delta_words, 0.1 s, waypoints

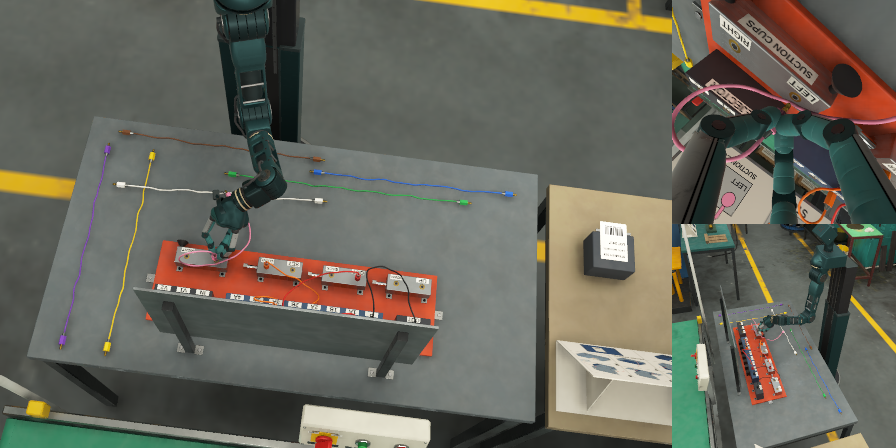R -197 1844 682, -30 74 -60, 95 26 -16, 0, tips 0 -12 152, 1 0 147, -11 7 152. Base. Camera 1927, 6 92 38, 100 -6 0

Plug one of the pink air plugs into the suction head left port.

R right 1 up 1 near 1 close 1t501508496i500499500m508492494 B500500500
